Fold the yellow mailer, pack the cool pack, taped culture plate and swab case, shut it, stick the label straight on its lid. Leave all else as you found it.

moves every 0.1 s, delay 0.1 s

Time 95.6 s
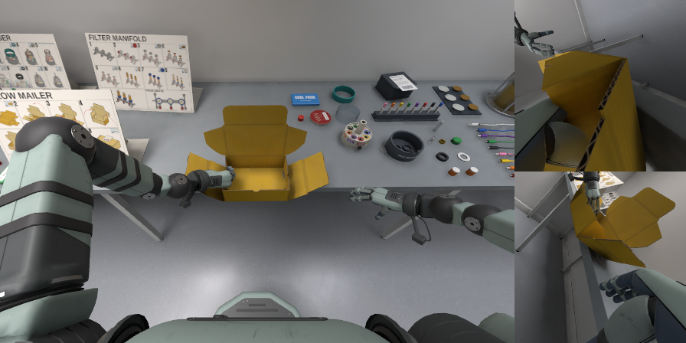C555 R582655326477596516423472557081t513490603i517588605m503590605r489590602e622570253 L471655357509559580401495515000t513465604i518455606m505457605r490459603e419562307 E500555

hold
hold
hold
R499499500
hold
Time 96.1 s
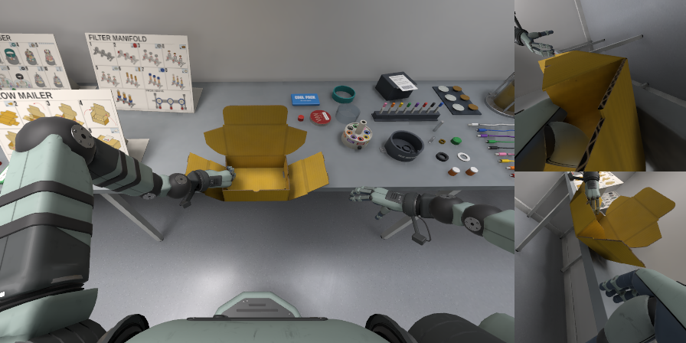C555 R582655326477596517423472557081t513490603i517588605m503590605r489590602e622570253 L471655357509559581401495515000t513465604i518455606m505457605r490459603e420562307 E500555

hold
hold
R499499499t515492497i501510496m500511498r499510497
Rt518485493i502508497m501518494r498517492
Rt518486491i503507496m501518493r497517492
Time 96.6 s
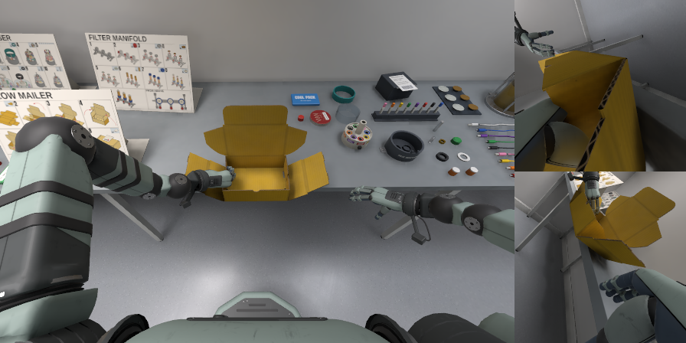C555 R582655326477596517423472557081t520486602i518593603m503596604r489595600e622570253 L471655357509559581401495515000t513465604i518455606m505457605r490459603e420562307 E500555

Rt519491491i502507496m501517491r497516490
Rt516496493i501507496m500513492r498515488
Rt513499496m500510494r499512489
Rt513501495i501507496m500507496
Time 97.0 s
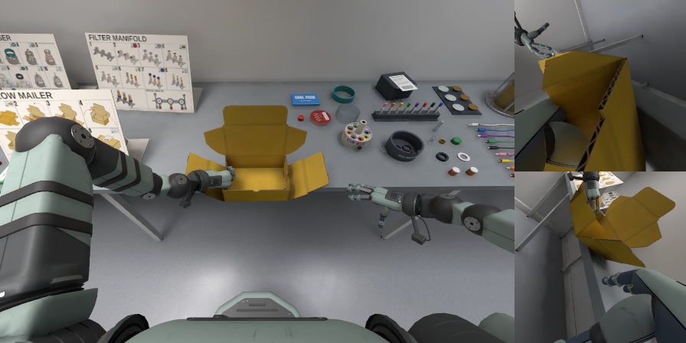C555 R582655326477596517423472557081t541475593i520597601m504615595r486614589e622570253 L471655357509559581401495515000t513465604i518455606m505457605r490459603e420562307 E500555

Rt513500493i501507495m500505497
Rt514499491i501507495m500505497
Rt512501493i501507495m500505497
Rt510502494m500504496
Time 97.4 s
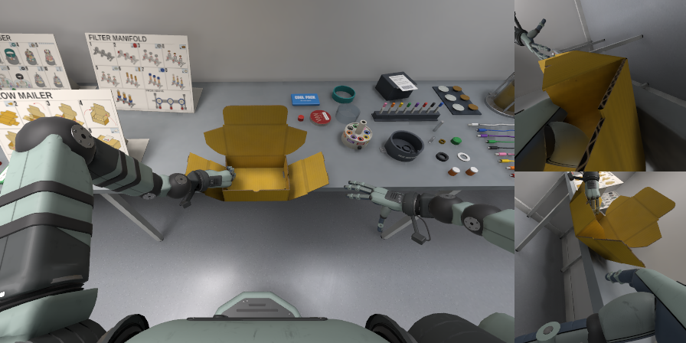C555 R582655326477596517423472557081t557476586i521603597m504623590r486621582e622570253 L471655357509559581401495515000t513465604i518455606m505457605r490459603e420562307 E500555

Rt511502493i500506495m500503497
R497500500t511502493i500506495
R487505502500502500500t510503492i500506495m500502499
R476509504t513502487i501506495
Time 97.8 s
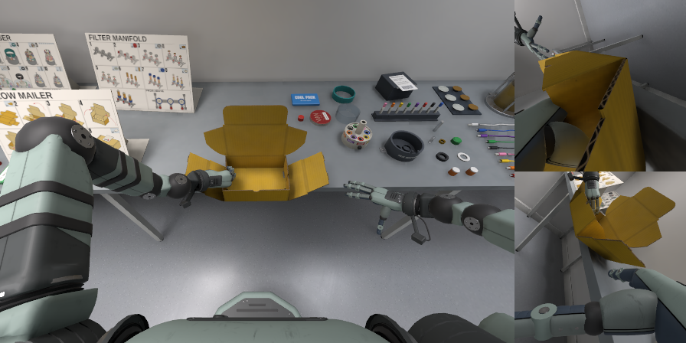C555 R582655326477596517423472557081t571481579i521609593m504628586r486621582e622570253 L471655357509559581401495515000t513465604i518455606m505457605r490459603e420562307 E500555

R471506508t512502485i501506494 Lt500465478m499506497r501507496
R472500512500498500500t511503487i501505494
R477495517500493500500t509503486i501505494m500500499
R481490521500488500500t508503486i501505494 Lm501507496
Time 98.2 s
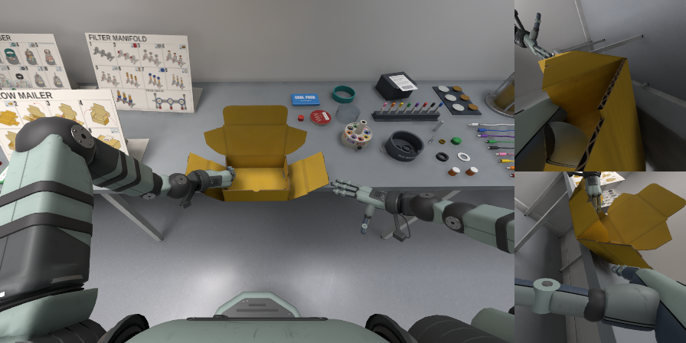C555 R572658330477596516423472558081t586487565i522616587m504629586r486621582e619569262 L471655357509559580401495515000t513465604i518455606m503457605r490459602e420562307 E500555

R484487524500484500500t508503484i500505493m500501498
R485484526501482500500t506504487i500505494m500503496
R482483524501482501500t505505488
R477483520501484502500t503502492
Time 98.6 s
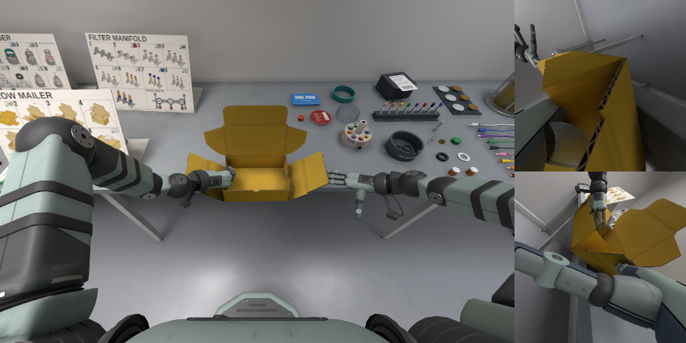C555 R564653339474596512413472540081t597493548i522620583m504628587r486621582e612566276 L471655357509559580401495515000t513465604i518455606m504457605r490459602e420562307 E500555

R471484514501488503500i500501499
R467486510501491503500m500504494
R465490505501494504500m499505493e489505513
R463493502501496504500
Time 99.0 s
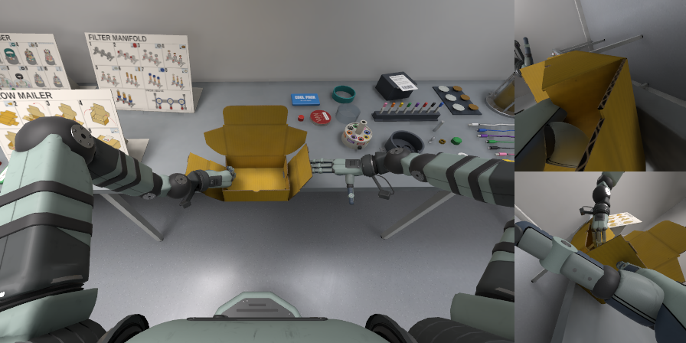C555 R551646346468595507408468522081t600498542i522622580m504629586r486621582e604566286 L471655357509559580401495515000t513465604i518455606m504457605r490459602e420562306 E500555

R463498500501498504500m499505492
R464501500502500504500m500505492
R466507499501500504500m501505492
R469509499501500503500m502505492
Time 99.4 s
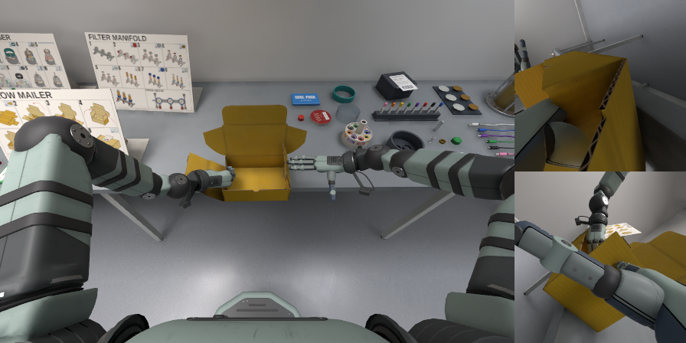C555 R538645347463593508409463519081t600498542i522622580m503632582r486621582e601567289 L471655357509559580401495515000t513465604i518455606m504457605r490459602e420562306 E500555

R473513499501500502500m503505492 Li497529481m500506497r500505497
R477514499i501502498
R485510499500500500500i501504494m501498503
Ri502504493m499494509r500501499
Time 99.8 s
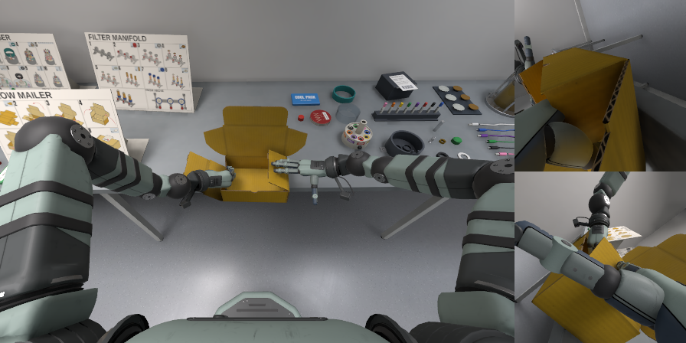C555 R527650347460591509411459519081t600498542i522622580m505637574r486621582e597572294 L471655357509558581401495515000t513465604i518455605m504457605r489459602e420562306 E500555

R499500499i502504493m498493511r499501500
Ri500501499m498495508
Rt494494512i498490511m499475520r503480517
R499500502500501499500t476489536i494461529m499452524r505462521
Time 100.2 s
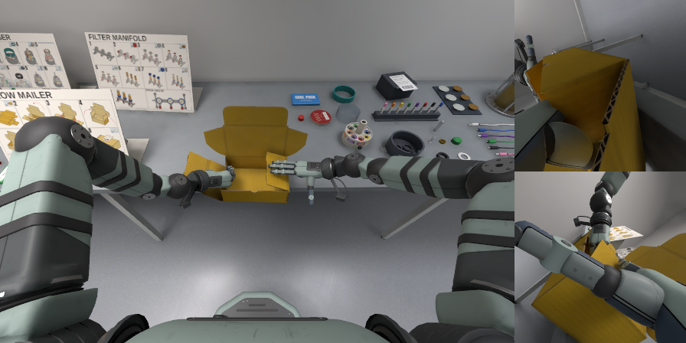C555 R525651347459591509411459519081t600497542i524625576m504632581r485623581e596573294 L471655357509558581401495515000t513465604i518455605m504457605r489459602e420562306 E500555

R498500504t452491552i495458527m500453519r504463516
R497500505500502499500t430505549i496465516m500466507r502473506
R497501505499502499500t435515529i499482504m500493502r501498502
R498503505t458515511i499496502r500504501
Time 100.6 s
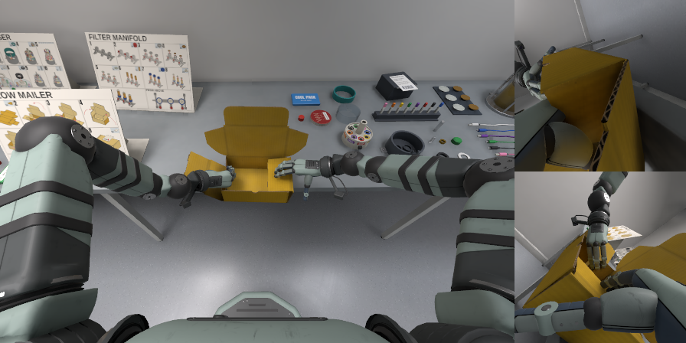C555 R524650348459591510411458519081t555486594i519588604m504589605r489586601e595573295 L471655357509558581401495515000t513465604i518456605m504457605r489459602e420562307 E500555

R498502505499502498500t482511501i499499501
R495500504499502497500t495508499
R491498503t498508500i499498501
R489498501499501496500t499500500i499497501m499499500
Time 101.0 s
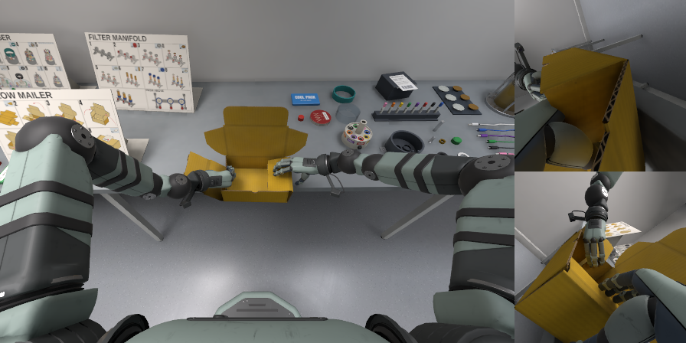C555 R523650350461592509411460521072t513503605i519586605m504590605r489589602e593573296 L471655357509558581401495515000t513465604i518456605m504457605r489459602e420562307 E500555

R489498500499500494500t500501501i499495501m500498500r500499500
R491498500499500493500t500501500i499494501m500497500
R492499500498500492500
R494501500497500490500t500502500i500497500m500498500r500499500
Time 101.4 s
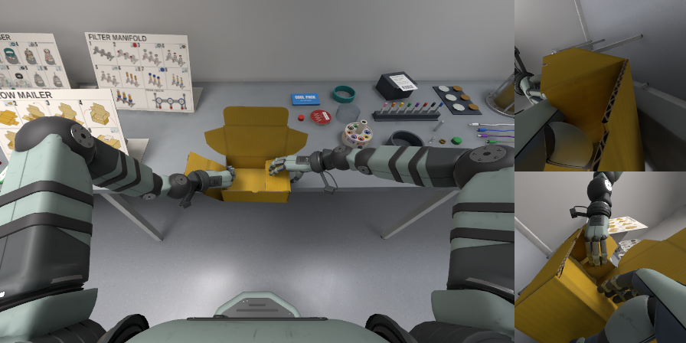C555 R519650351469595508408468522065t513507605i518581606m504587605r489588602e589568299 L471655357509558581401495515000t513465604i518456605m504457605r489459602e420562306 E500555

R495502500497500488500t500502500i500497500m500498500e485489508
R496503500497500487500t500503500i500497500m500497500
R497503499498500487500i500497500r500499500
R498502499499500492500t500503500i500497500m500497500
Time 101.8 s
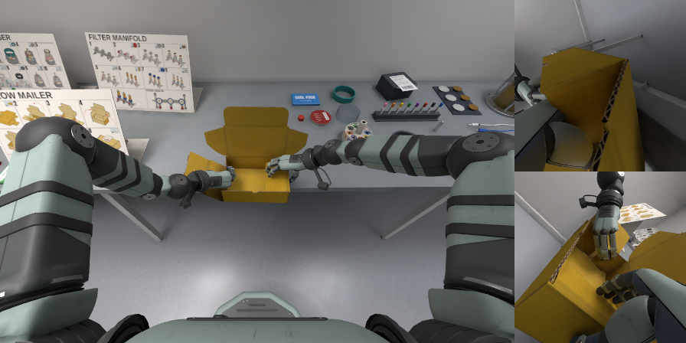C555 R517651351482598504405482524060t513509605i517578606m504585605r490588602e585565301 L471655357509559581401495515000t513465604i518456605m504457605r489459602e420562306 E500555

Rt500504500i500497500
Rm500498500r500499500
Rt501505500m500498500
Rt501504499i500497500
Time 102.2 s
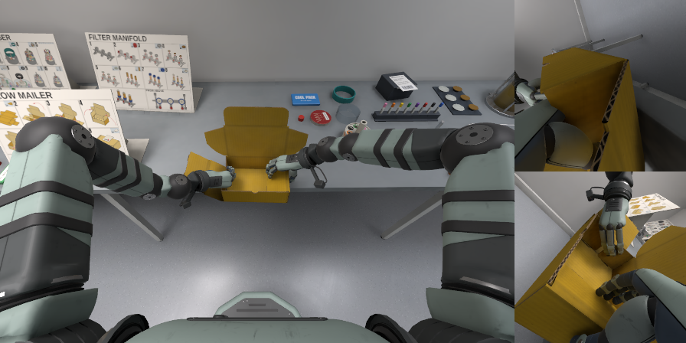C555 R517651351489599503404489524057t512510605i517576606m504582605r490587602e582562302 L471655357509559581401495515000t513465604i518456605m504457605r489459602e420562306 E500555

R500502499499499499500r500499500
R501504499499497498500t500505499i500496500m500498500
R501506499499496497500t500506500i500496500
R502506498500496497500i500496500m500498500r500499500
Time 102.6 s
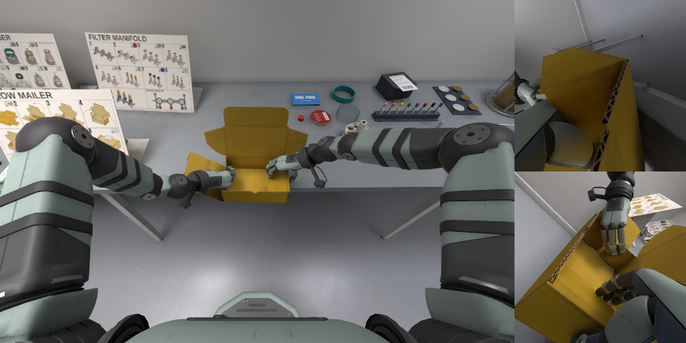C555 R518652351491600502403491521053t513512604i517575606m504580605r490586602e580563303 L471655357509558581401495515000t513465604i518456605m504457605r489459602e420562306 E500555

R502506498500496497500t500505500i501495500m500498500
R502506498500497497500m500498500
R502505498499498497500t500504500i501495500m500498500r500499500
R503504498499498496500i500495500m500498500
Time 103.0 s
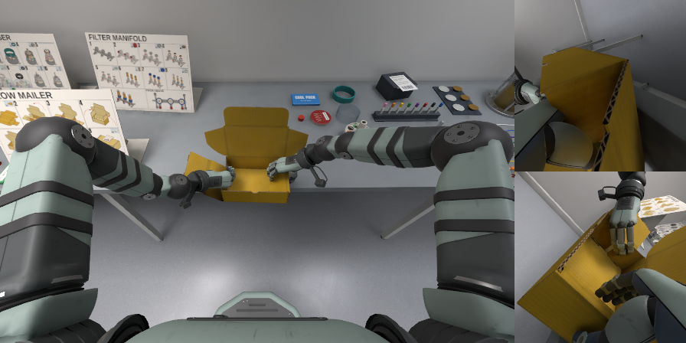C555 R518654351494600502402494517048t513514604i517573606m504578605r490585602e579563304 L471655357509558581401495515000t513465604i518456605m504457605r489459602e420562306 E500555

R503504498499499496500t500504500m500497500
R502503499500499496500t500504499i500495500m500497500r500499500
R502502499500500497500t500504499i500495500m500497500
R502501499500500497500t500504499i500495500m500497500
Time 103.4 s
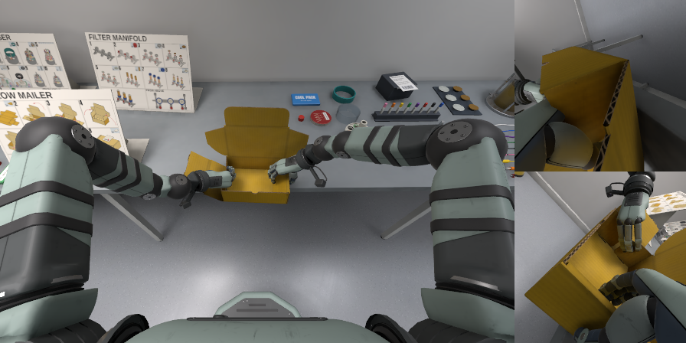C555 R519656350499600500401499515042t513518604i517570606m504575605r490584602e577562305 L471655357509558581401495515000t512465604i518456605m504457605r489459602e420562306 E500555

R502501499500500499500r500499500 Lt500466479m500507496r502507497
R502501499500500502500i500495500m500498500
R502501499500500505500t500502500m500498500r500499500
R502500499501500506500t500502500r500499500
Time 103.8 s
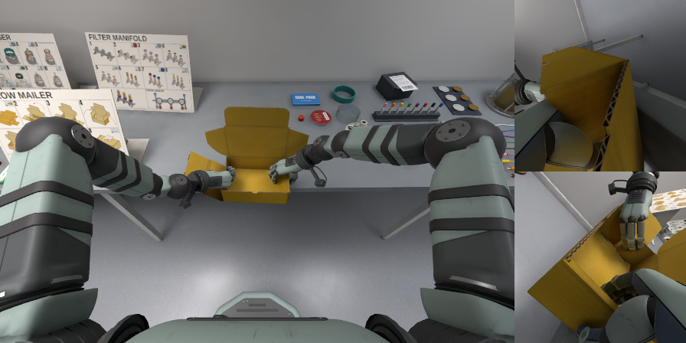C555 R520656350500600500401500515037t513521604i517568606m504572605r490583602e577562305 L471655357509558581401495515000t513465604i518456605m504457605r489459602e420562306 E500555

R502499499502500508500t500503500i500495500m500498500
R502499499502500509500t500504499i500494499r500499500
R502499499501500510500t500505499i500493499m500498499r500498500
R502499499501500510500t500506499i500492499m500498500
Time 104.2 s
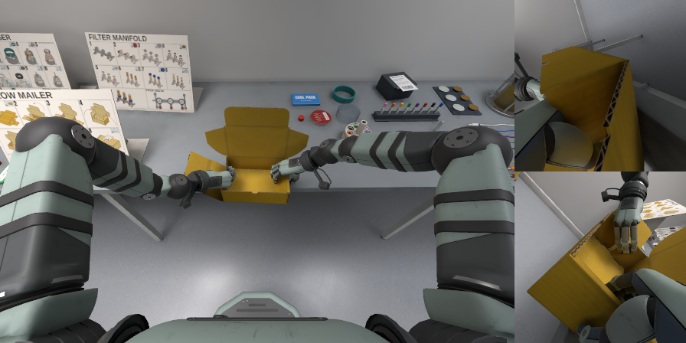C555 R520656350490599502402489515033t513522604i517567606m504570605r490582602e581565303 L471655357509558581401495515000t512465604i518456605m504457605r489459602e420562306 E500555

R502499499502500510500t500507499m500497500r500498500
R501499499502500510500t501508498i500492499r500498500
R501498499502500511500t501510498i500492499m500497500r500498500
R500499499502500511500t501511497i500491498m500497499r500497500
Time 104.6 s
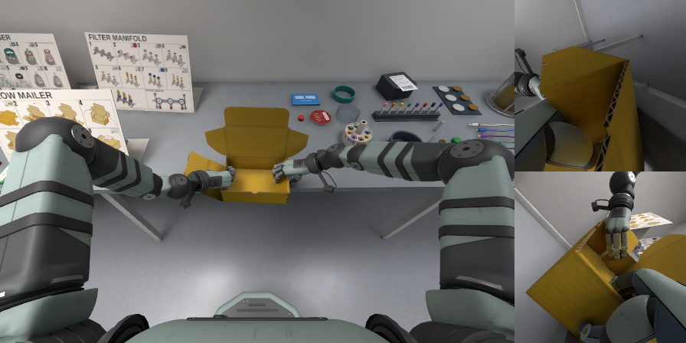C555 R521656350476597504404475515028t513524603i518564605m504567605r490580602e586571301 L471655357509558581401495515000t513465604i518456605m504457605r489459602e420562306 E500555

R500499499502500510500t501513496m500497499 Lt501465479r502508496
R500499499501500509500t501513496i500491498m500497499r500497500
R500498499501500506500t501513496m500497500r500497500
Rt501513496i499490498r500497500
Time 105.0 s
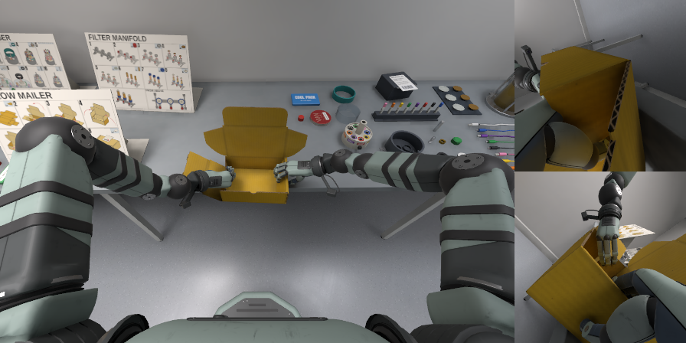C555 R521656350462592506409462514022t513528603i518560605m504564604r490577602e589577299 L471655357509558581401495515000t513466604i518456605m504457605r489460602e420562306 E500555

Rt502514496i499489498m500497500r500497500
R498500499500500501500t502515495i499488497r500497500
Rt502517494i500487497m500496499r500496500
R499499499t502518493r500496500
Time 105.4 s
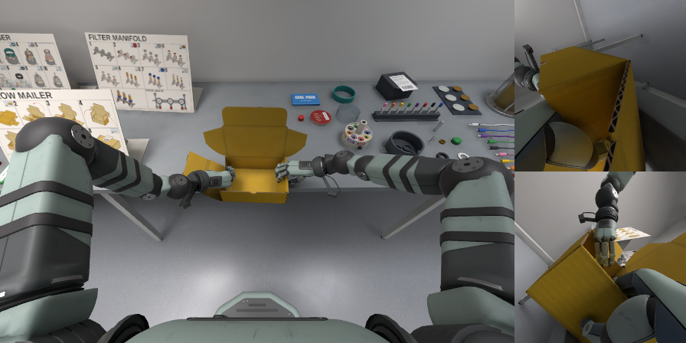C555 R521656350460591506410459514020t513528603i517560605m504563605r490573602e590578298 L471655357509558581401495515000t513466604i518456605m504457605r489460602e420562306 E500555

R499498499500500499500t502519492i499486496m500495498r500496500
R497499499499500493500t502520492i499486496r500496500
R496500499498500487500t503521492i499485496r500496500
R496500500497500483500
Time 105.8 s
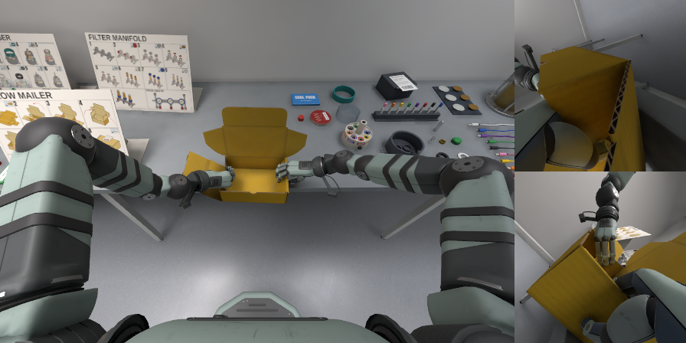C555 R521656350465594506408465515019t513529603i517559605m504561604r490568602e588574300 L471655357509558581401495514000t513466605i518456605m504457605r489460602e420562306 E500555

R497500500497500482500t503524489i500484495m500495499r500496500
R498501499498500482500t503526488i500483495m500495499r500496500e482483509
R499502499498500484500t504527487r500496499
R500502499498500489500t504529486i499483495m500495500r500496499
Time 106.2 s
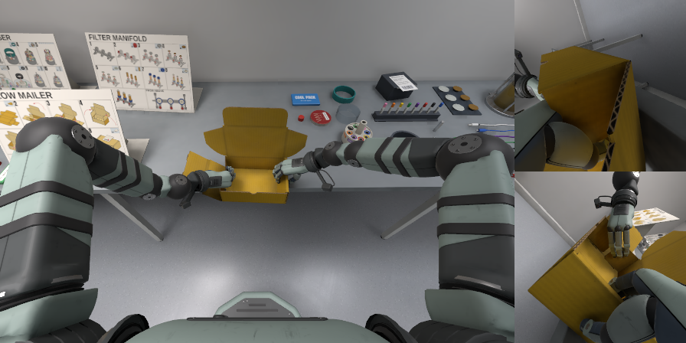C555 R520656351488599503402488515018t513528604i518557605m504560603r490563602e582566303 L471655357509558581401495514000t513466605i518456605m504457605r489460602e420562306 E500555

R500503499498500493500t504530485r500496499
R501503499499500498500t504531484i499483495
R502503498500500501500t505532483m500495499r500497500
R503503498501500506500t505534482i499482494
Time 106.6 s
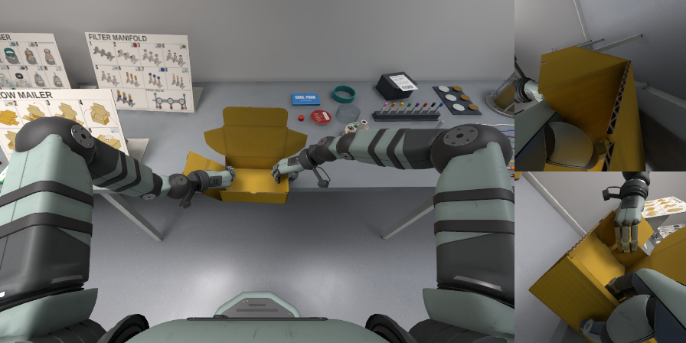C555 R520655351494600501401494515018t513527604i518557604m504559604r490560601e580564304 L471655357509558581401495514000t513466605i518456605m504457605r489460602e420562307 E500555

R503502499501500509500
R503502499502501510500t505535480i499481493m500494498r500496499
R503501499502501511500
R502501499502500511500t506535479i500479493m500493498r500495499
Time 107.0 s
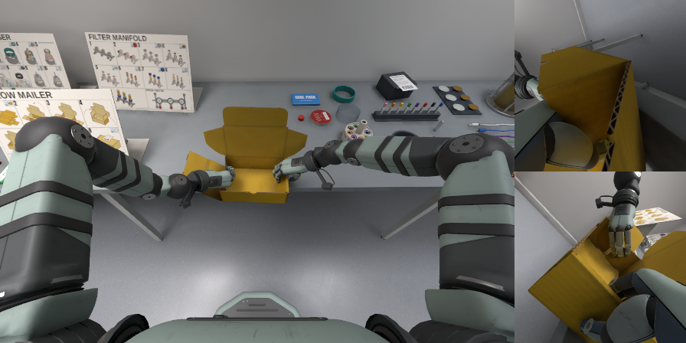C555 R520655351482598503403482515017t513528604i517557604m504559604r490561602e584568302 L471655357509558581401495514000t513466605i518456605m504457605r489460602e420562306 E500555

R501500499502500512500
R500500499502501512500t506535479i501477492m500491497
R500499499502501512500
R500498499501500508500t505532481r500493498
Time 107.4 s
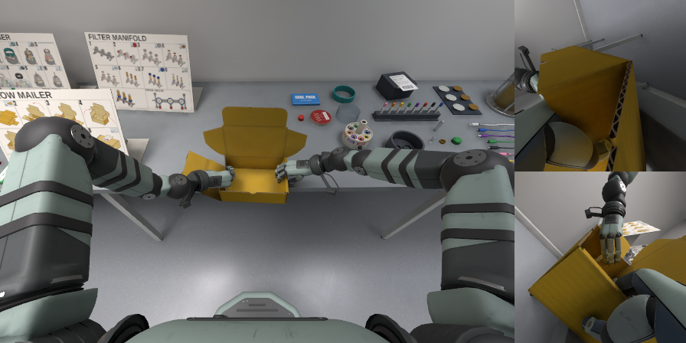C555 R521656350466594505407466514014t513531603i518557605m503560604r490561602e589575299 L471655357509558581401495514000t513466605i518456605m504457605r490460602e420562306 E500555

hold
R498498500
hold
R498498499501500500500
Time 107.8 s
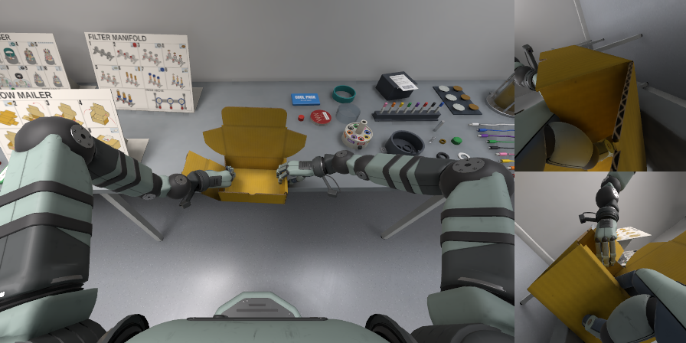C555 R521656350461592506409460514010t514533602i520554605m504557604r490559601e590578298 L471655357509558581401495514000t513466605i518456605m504457605r490460602e420562306 E500555

R498498499500500495500
R497499499498500488500r501495499 Lt500464478m500505497r501506497
R496499500498500483500
R496500500498500482500t504533480i497479491m500492497r500495499
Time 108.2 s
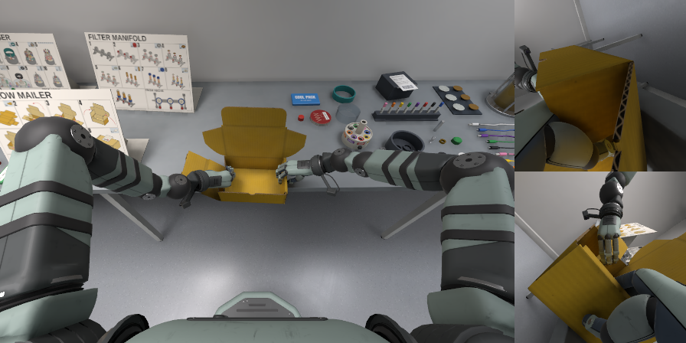C555 R521656350468595505406468515009t514533602i520553604m504556603r490558601e588574299 L470655357509558581401495514000t513466605i518456605m504457605r489460602e419562306 E500555

R498501499498500483500
R499501499498500485500
R499502500498500489500t507534479i502482493m501494499r500496499
R499500500499500494500
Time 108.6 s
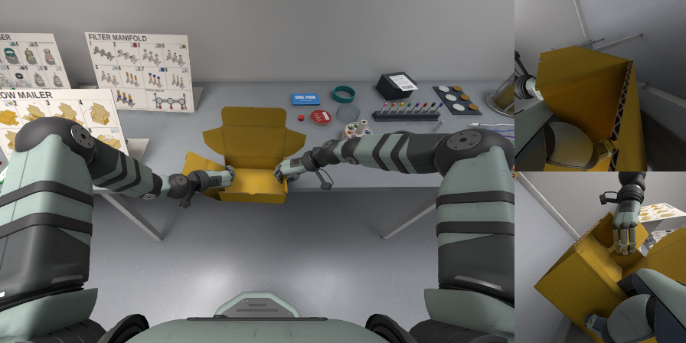C555 R521656350491600502402490515004t512535602i514550603m503553602r490555601e581565303 L471655357509558581401495514000t513466605i518456605m503457605r489460602e420562306 E500555

R499500500500501499500
R500500499500501503500t506532480i501482492r500496499
R500500499501500507500
R501500499502500510500
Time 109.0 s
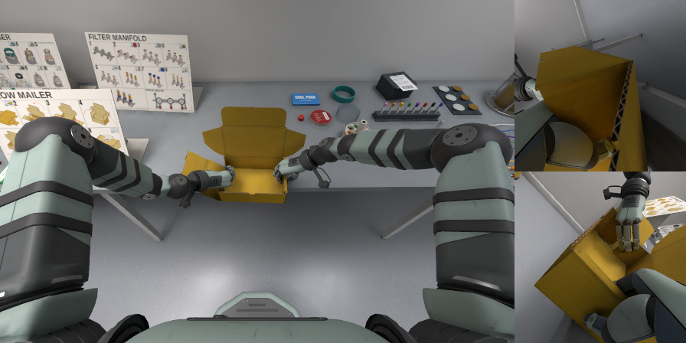C555 R521656351493600501401493516004t513535603i515550604m504553603r490555601e580564304 L471655357509558581401495514000t513466605i518456605m503457605r489461602e420562306 E500555

R501499499502500511500
R501499499502501512500
R501498499502501512500
R500498500502500513500
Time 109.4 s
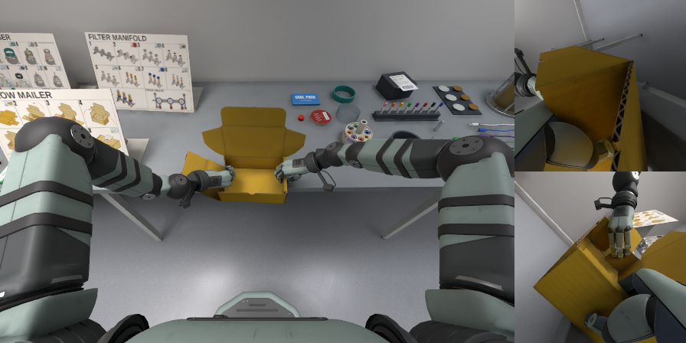C555 R521656350479598503403479515004t512535603i514551604m504553603r489555601e585569301 L471655357509558581401495514000t513466605i518456605m503457605r489461602e420562306 E500555

R500498500502500513500t506531480i503481492m500494497r501494498
R500498499502501512500
R500497499502501509500
hold
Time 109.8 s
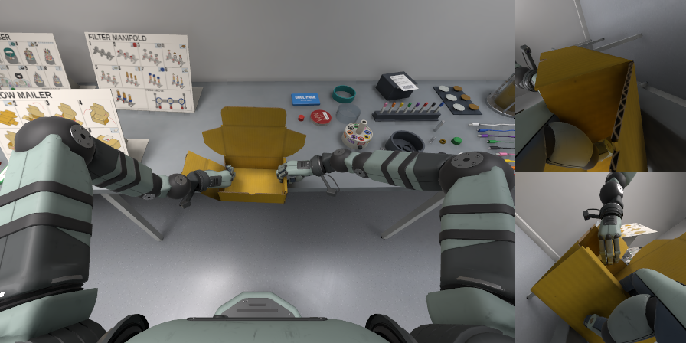C555 R521656350464593505408464515005t511534603i514550604m504552603r490554601e589576299 L471655357509558581401495514000t513466605i518456605m503457605r489461602e420562306 E500555

hold
hold
R499497504501498504500 L501502501500499500500
R500497509501497504500 L502502503500498500500
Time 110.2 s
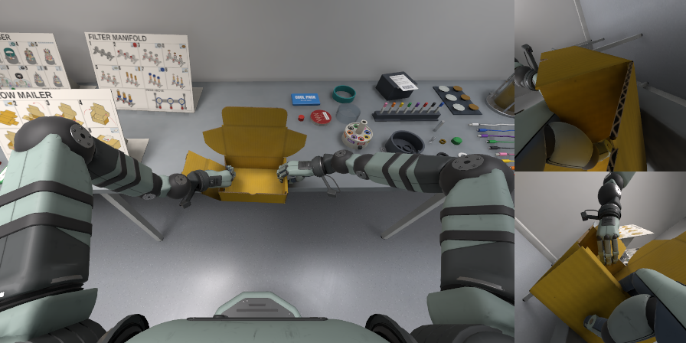C555 R521656350463593506408463515005t511533603i514550603m504552603r490554601e589576299 L471655357509558581401495514000t513466605i518456605m503457605r489460602e420562306 E500555

R500498511501496504500 L503502504499497499500
R500497510500496504500t507533480i503483493m500496498 L502502504499497499500
R500497506
hold
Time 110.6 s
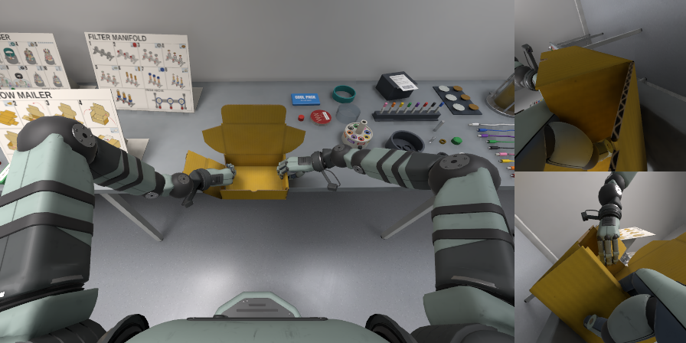C555 R521656355463593503408463510005t512533603i518550604m504552603r490554601e585579301 L471655359505558581401495509000t513466605i518456605m503457605r489460602e421562306 E500555

R499498498501500504500i497485494
hold
Rt503519491i499498499m500506500r500506500 L501502499
Rt513485500i503508499m501510499r501513501
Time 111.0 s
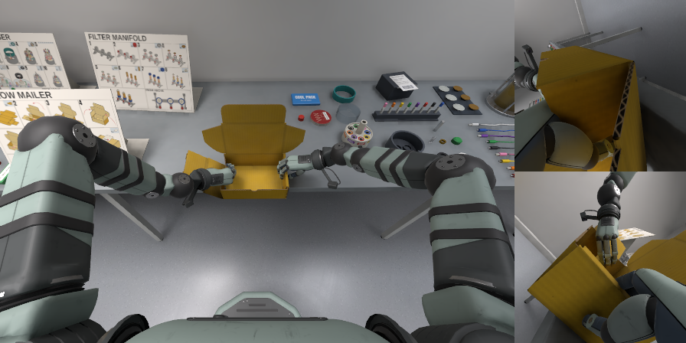C555 R521656355462593504408462510005t513533603i518550604m504552603r490554601e585579301 L471655359505558581401495509000t513466605i518456605m503457605r489460602e421562306 E500555

Rt514466501i504509500m501510499r503515501
Rt513463501i505509500m501511500r502515500
Rt513467496i502514501m500514501r500514499 Lt499464478i497529481m501505498r502507496
Rt514475492i499518501m499514502r498508499
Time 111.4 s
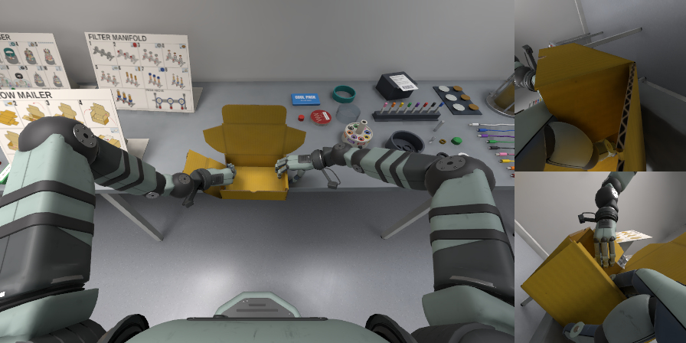C555 R521655355460592504409460509042t526506605i522559604m505563602r492570602e585580300 L471655359505558581401495509000t513466604i518456605m503457605r489460602e421562307 E500555

Rt513478488i496514501m499509502r498503500
Rt512485490i496508501
Rt513492491i497502501r499500501 Lr503506497
Rt513497493
